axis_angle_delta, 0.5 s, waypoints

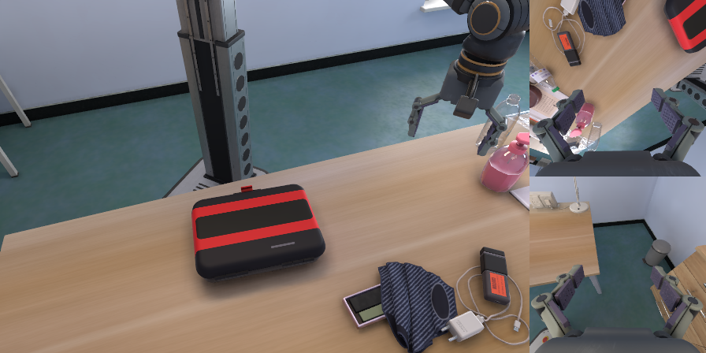R 614 -231 336, 75 43 -50, 51 -86 4, 106. L 256 775 270, 0 0 -100, 0 -100 0, 106. Camera 842 727 692, -61 -34 -71, -47 88 -2

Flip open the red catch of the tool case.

right position: 0.0 0.1 -1.7
left position: 0.1 0.0 -1.8
